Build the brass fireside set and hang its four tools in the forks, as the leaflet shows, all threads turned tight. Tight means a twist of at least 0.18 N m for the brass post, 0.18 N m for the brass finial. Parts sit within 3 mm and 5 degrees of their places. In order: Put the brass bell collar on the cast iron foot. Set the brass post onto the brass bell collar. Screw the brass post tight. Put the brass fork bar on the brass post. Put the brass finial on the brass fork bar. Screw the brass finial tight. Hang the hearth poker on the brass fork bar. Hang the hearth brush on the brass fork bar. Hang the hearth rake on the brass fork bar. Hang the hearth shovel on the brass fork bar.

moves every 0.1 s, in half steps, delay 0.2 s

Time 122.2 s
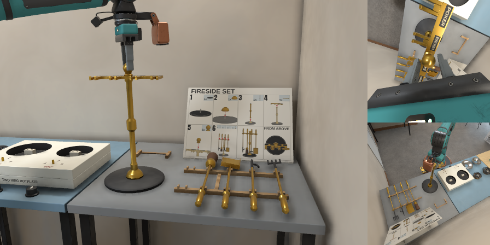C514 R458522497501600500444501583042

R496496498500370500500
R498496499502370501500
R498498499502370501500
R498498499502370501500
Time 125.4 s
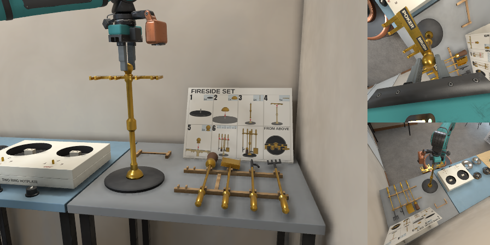C514 R457522497500600500546500589031

R498496499498516499500
R498496499500516500500
R498496499500514500500
R498496499500510500500
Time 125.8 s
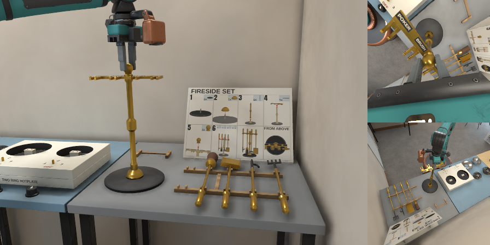C514 R457522497500600499555500584031

R496496498500498500500
hold
hold
hold
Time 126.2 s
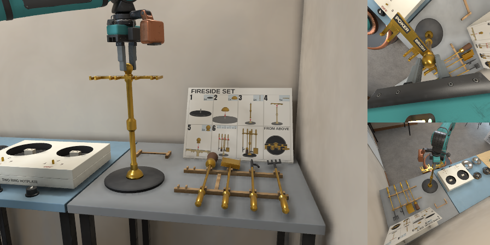C514 R457522497500600499558500581031

hold
R498496499500510500500
R498496499500520500500
R498496499500520500500
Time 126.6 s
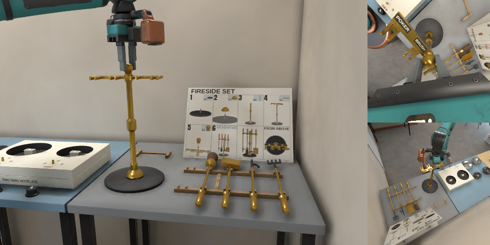C514 R457522497500600499558500582031

hold
hold
hold
R496496498500502500520
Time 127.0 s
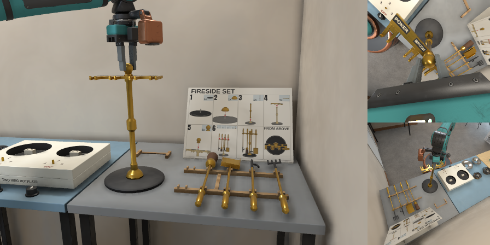C514 R457522497500600499564500577031

hold
hold
R498498499
hold
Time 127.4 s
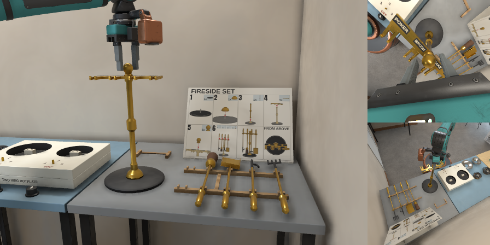C514 R457522497500600499565501576051

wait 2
R496490498
R496480498
R499466497501498498500
R503456495504496497497
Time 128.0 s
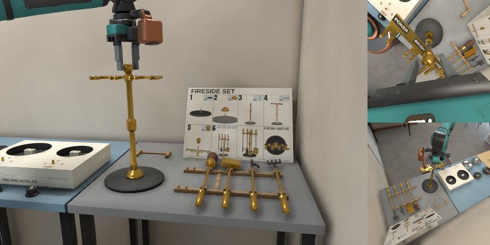C514 R457521497500600499565501576051

R513450484507488495500
R526454473513480493500
R543464460519468490500
R559480446527458485496
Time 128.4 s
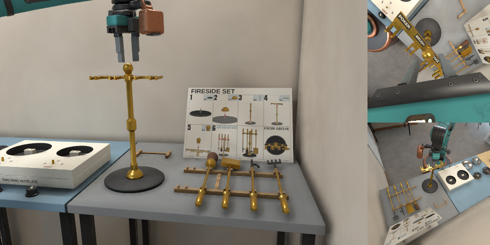C514 R460514495502600503560496580048

R573498433533446482500
R583514425538440477500
R587532425539438476500
R589544430536442472500
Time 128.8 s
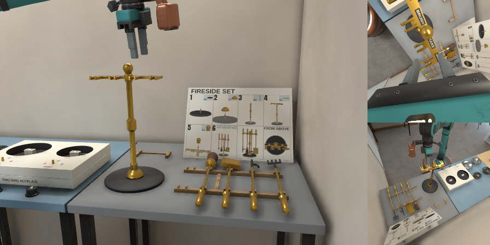C514 R472513485508597523532476592044

R587560438533448470500
R585572444530452466500
R582582451528458465500
R581590456526462466500
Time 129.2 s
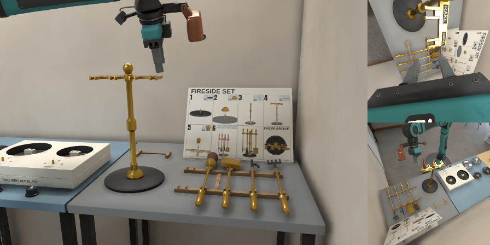C514 R488523474512588546495455589044

R580594459524464465500
R581596460524464465500
R579594461524464465500
R579594461524466465500
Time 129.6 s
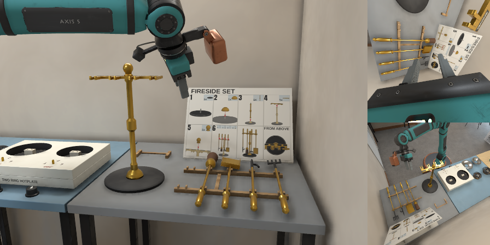C514 R503539466516577562464446576044

R577594460523466462500
R578592458523468458500
R576590457526468453500
R576588457526470448500
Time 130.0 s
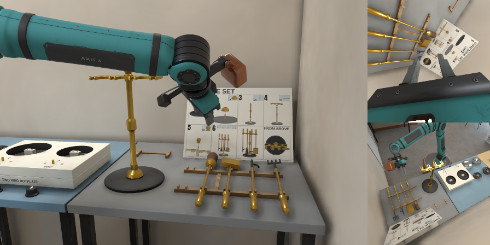C514 R517556459518563575438448558044

R576588453526472444500
R574584452526474441500
R572582453527476439500
R568578455526478441500
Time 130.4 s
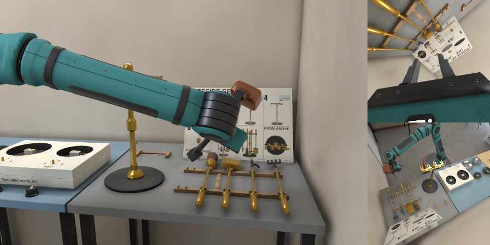C514 R531572452521544587414465538044

R559568459524480447500
R549554465520484456500
R534538475516488468500
R523524483510492478500
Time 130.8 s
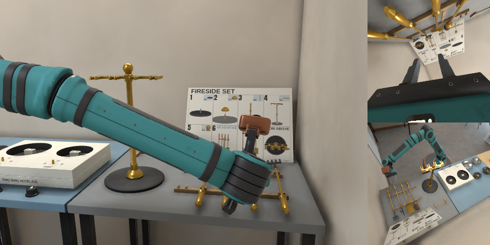C514 R542586444520524595403491523044

hold
R503502495503498495500
hold
hold
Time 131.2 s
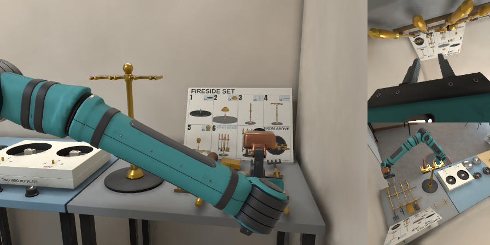C514 R545589442519518597402500519044

hold
R498504504
R499512506
R500526512
R500538516500500500495
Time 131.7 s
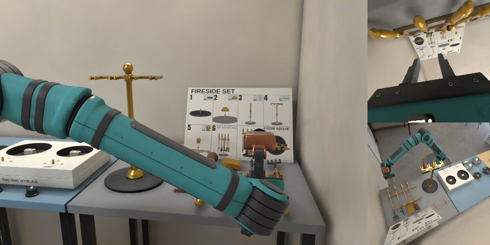C514 R545590442519517597402500519044

R499550518
R500556521500500500490
R501554519
R501548519
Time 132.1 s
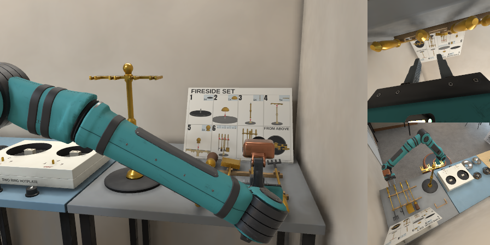C514 R546597445519517597402500519034

R501538514
R500532512
R500522509
R499514506
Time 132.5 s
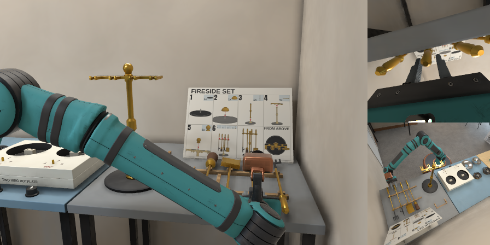C514 R546606449519517597402500519034

hold
R498500499
hold
R498498499500500500466
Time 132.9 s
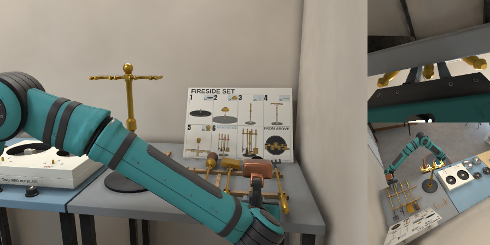C514 R547609450519517597402500519034

hold
hold
R498496499
R498492499
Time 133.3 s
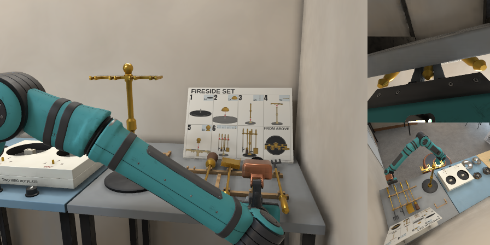C514 R546609450519517597402500519018

R498486499
R498476499
R498462499
R498454499
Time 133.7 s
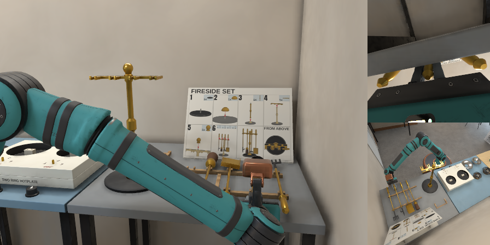C514 R547608450519518597402500519018

R498450499
R498454499
R498464499
R496476498
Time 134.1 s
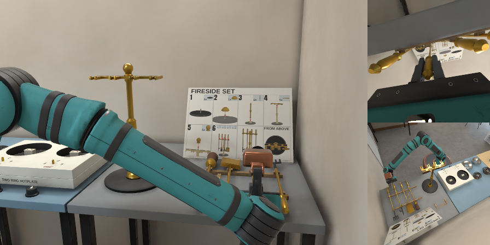C514 R547601450519518597402500519018

R496486498
hold
hold
R498496499
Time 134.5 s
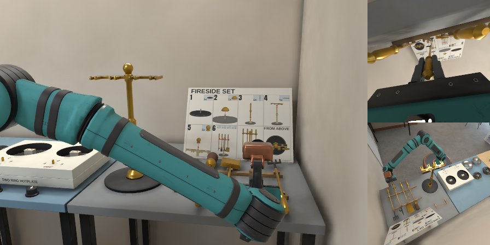C514 R546598450519518597402500519018

hold
R498492499
R494484499499500497500
R487470499496504495500
R475456500488506493500
R462438502481510489500
R448420503474514486500
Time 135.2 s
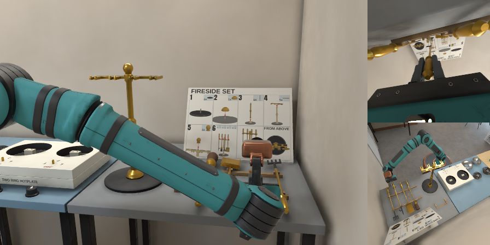C514 R545596450520520596402501520018

R435408503467518482500
R425400504460522478500
R420396504456522476500
R417396505454524475500
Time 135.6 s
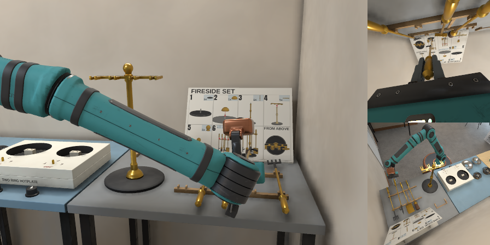C514 R536582451531534589405514528018

R418394500454524475500
R416394499454524475500
R416392499456522476500
R416390499456522476500
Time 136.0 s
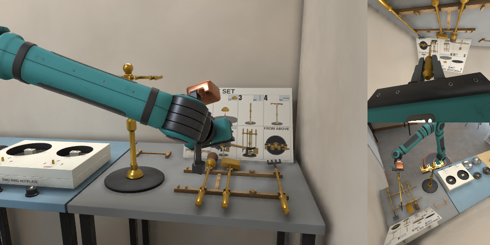C514 R522565451549551570413537534018

R418392500455522478500
R419396501457522479500
R422402505457520483500
R424410509457516490500
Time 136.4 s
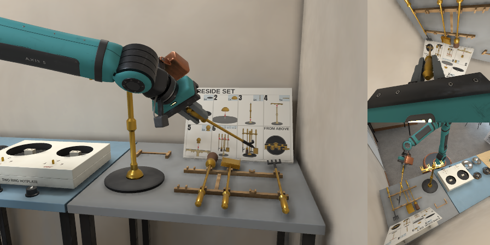C514 R508547451565560546425557532018

R424416513458514497500
R420420520452514508500
R412416527447516517500
R404418534443516528500
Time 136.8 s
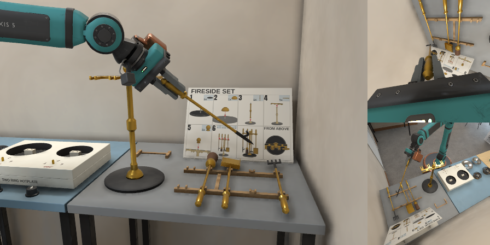C514 R495532454572566522430568522018

R396424539445516538500
R390436542451514544500
R385452544461512547500
R377470542474506547500
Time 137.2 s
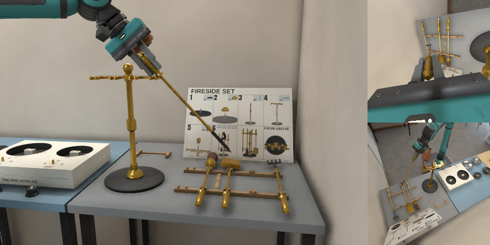C514 R478518460558581490420559507018

R370490540486502547500
R366506540499500547500
R363518541508500548500
R374522542512500545500
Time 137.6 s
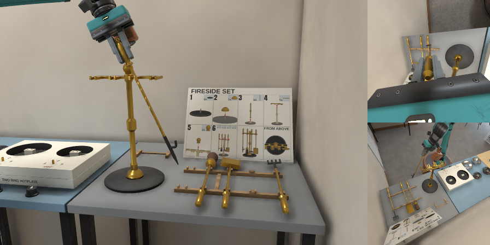C514 R457514468533591475406535503018

R389524544512498541500
R413520546508498534500
R435516547506498526500
R462510543505500516500
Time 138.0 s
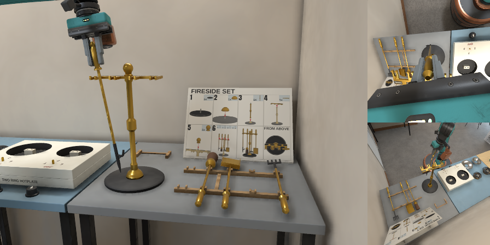C514 R436518475509598481401510504018

R483506539504500509500
R495504529
R500500521
R499498511
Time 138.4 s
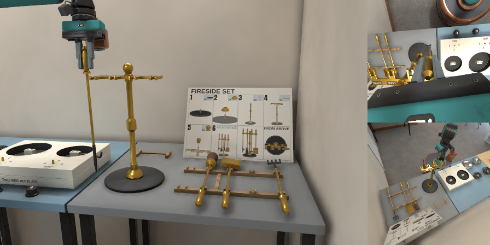C514 R430520483500599483400501504018

hold
hold
hold
hold
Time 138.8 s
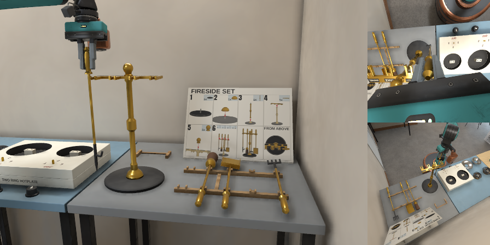C514 R430520485499599483400500504018

hold
R496498498
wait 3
R497496501
R499498502
R500498504
R498498508500498500500
R499498511
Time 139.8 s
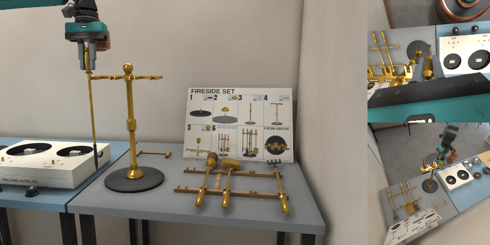C514 R430520485499599483400500504018

R500500512
R500500512
R500498512503500499500
R500496512
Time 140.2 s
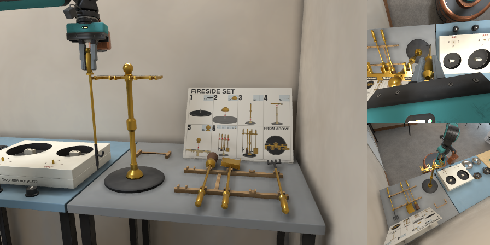C514 R431521487499599483400500503018

R500496512
R500498512500500500500
R500498512
R500498512
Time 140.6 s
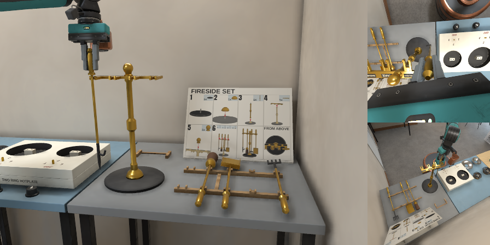C514 R431521490500599484400500503018

R500496512
R500498512
R500498512
R500500512
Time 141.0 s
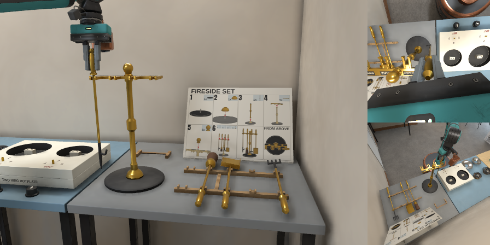C514 R432521492499599484400500503018

R499502511
R499504506
R498506504
R497508501
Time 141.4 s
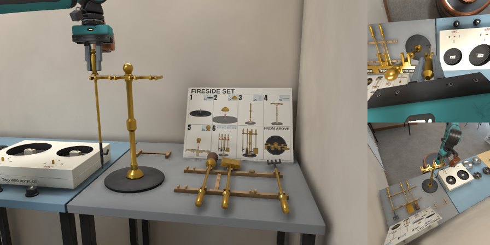C514 R432522494499599484400500503018

R498506499
R498504499
R498496499
hold
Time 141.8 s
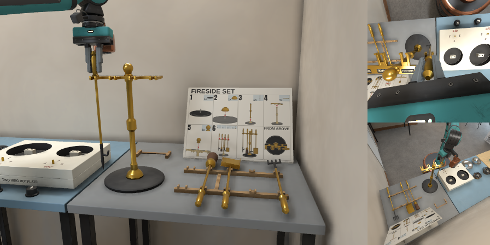C514 R432523494500599485400500503018

hold
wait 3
R496498498500500500512
hold
hold
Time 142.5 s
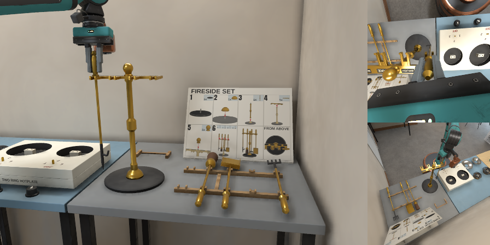C514 R432523495499599484400500503018

hold
hold
hold
R498494492
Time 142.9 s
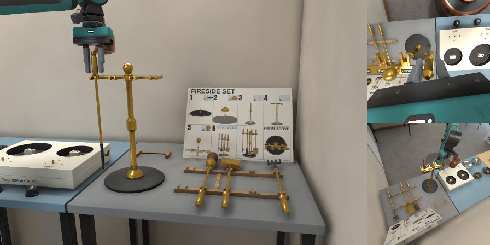C514 R432523495499599484400500503030

R495488484
R496482475
R499476465503500499500
R512470457507502499500
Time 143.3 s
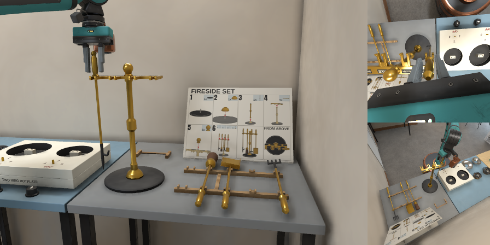C514 R432522493499599484400500503030

R529464447512502500500
R551460444517504498500
R573462447522506498500
R593468451526506498500
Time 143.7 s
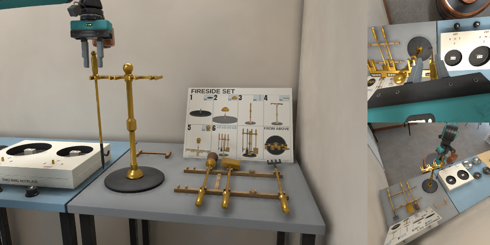C514 R435517485499599489400500504030

R608480457529506498500
R616496459527506497500
R617510462524506497500
R617526466520504497500
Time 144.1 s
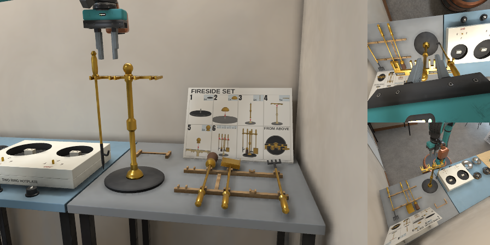C514 R452513477500600505400500508030

R618540469517504498500
R617550471515504497500
R614558471514504496500
R607564479514502496500
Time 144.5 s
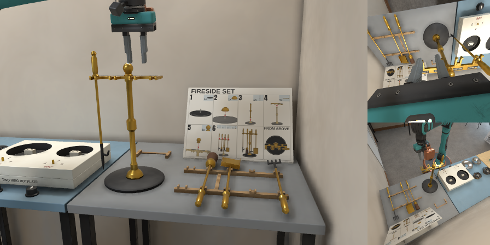C514 R474518471501598517401499511030

R596572487514502496500
R583582498515502497500
R569592508517504498500
R556602519518504496500
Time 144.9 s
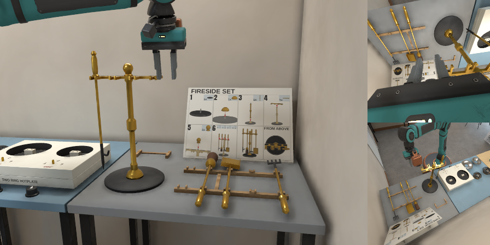C514 R493530468503597526401500512030

R545610527518504496500
R539614533518504496500
R535616535518504496500
R535618535519506494500
